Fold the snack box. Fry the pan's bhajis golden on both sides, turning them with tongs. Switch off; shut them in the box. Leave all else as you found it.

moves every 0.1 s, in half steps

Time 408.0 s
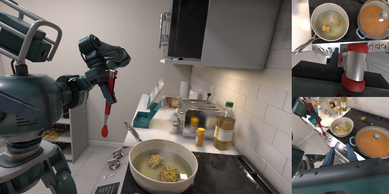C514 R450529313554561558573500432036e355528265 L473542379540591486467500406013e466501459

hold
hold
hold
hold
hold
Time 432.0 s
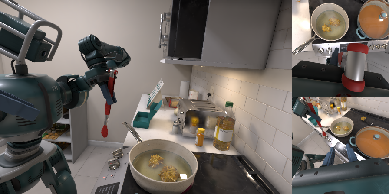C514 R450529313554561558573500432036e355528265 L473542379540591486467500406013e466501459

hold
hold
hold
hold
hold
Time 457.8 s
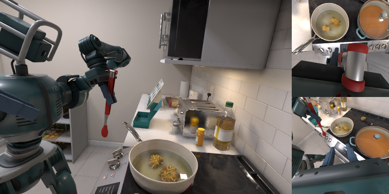C514 R450529313554561558573500432036e355528265 L473542379540591486467500406013e466501459

hold
hold
hold
hold
hold
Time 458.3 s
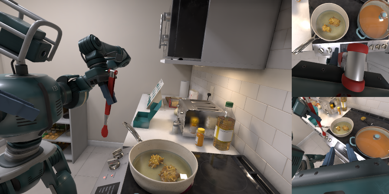C514 R450529313554561558573500432036e355528265 L473542379540591486467500406013e466501459

hold
hold
hold
hold
hold
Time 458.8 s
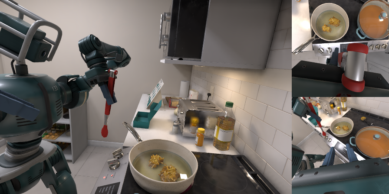C514 R450529313554561558573500432036e355528265 L473542379540591486467500406013e466501459

hold
hold
hold
hold
hold
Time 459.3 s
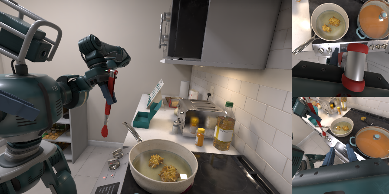C514 R450529313554561558573500432036e355528265 L473542379540591486467500406013e466501459

hold
hold
hold
hold
hold
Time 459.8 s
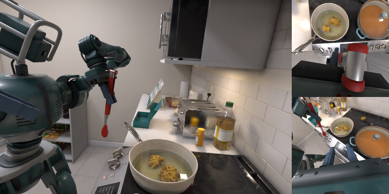C514 R450529313554561558573500432036e355528265 L473542379540591486467500406013e466501459

hold
hold
hold
hold
hold
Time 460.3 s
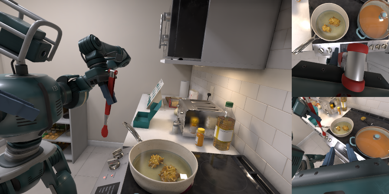C514 R450529313554561558573500432036e355528265 L473542379540591486467500406013e466501459

hold
hold
hold
hold
hold
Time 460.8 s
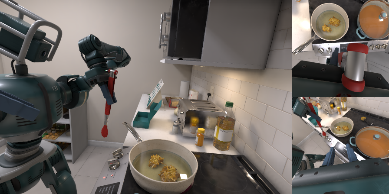C514 R450529313554561558573500432036e355528265 L473542379540591486467500406013e466501459

hold
hold
hold
hold
L539506511493504495500
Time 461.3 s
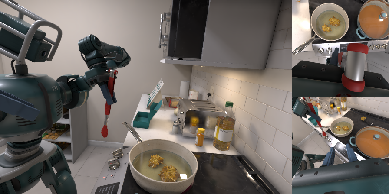C514 R450529313554561558573500432036e355528265 L473542379540590485467500406013e466501459

L578514525488508492500
L598522533485512492500
L598522533485512489500
L596520530485510489500
L596520530485510489500
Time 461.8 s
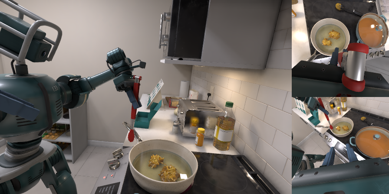C514 R450529313554561558573500432036e355528265 L498548387545584470457491410013e470514476

L597522532485510489500
L597524532484510490500e494548548
L591528534479508500500e490548549
L585532537471504509514
L581540538468500515500
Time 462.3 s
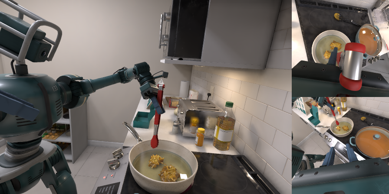C514 R450529313554561558573500432036e355528265 L522556396543576451452473417027e468528489

L577544536468500518515
L576548535466500519500
L577550533465498518503
L576556532466498519500
L570556529468500518500
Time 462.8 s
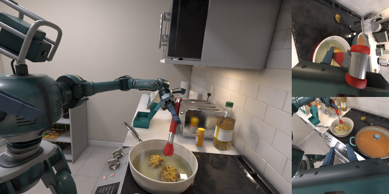C514 R450529313554561558573500432036e355528265 L542570404531564429460441430039e468541493

L544552517479500510500
L517546507
R497498500 L499540498
L496540498500500500500
L500532500
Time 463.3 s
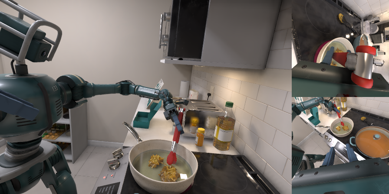C514 R450529313554561558573500432036e355528265 L546581406529560425462435434039e470548491

L499522498
L492516488
L487508479
L485502473
L485500473
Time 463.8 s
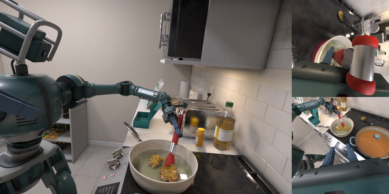C514 R450529313554561558573500432036e355528265 L544584402529560425462436433039e470549491

L486500475
L485500473502500499500
Re500500500 L481492466515500492500e508472488
L476486460525502486500e514456477
L475482456532502482500
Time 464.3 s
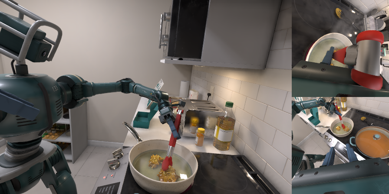C514 R450529313554561558573500432036e355528265 L539582393533567433457447427039e472544488

L476484460531500484500
L486488475519498489500
hold
hold
L501500502500500500490
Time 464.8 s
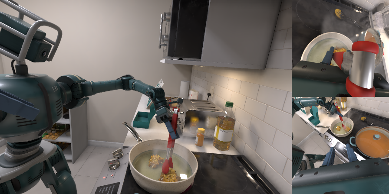C514 R450529313554561558573500432036e355528265 L537580389538572442455459421039e474538484

L500500500500500500490
L500500500500500500490
L500498500500500500490
L500498500500500500490
hold
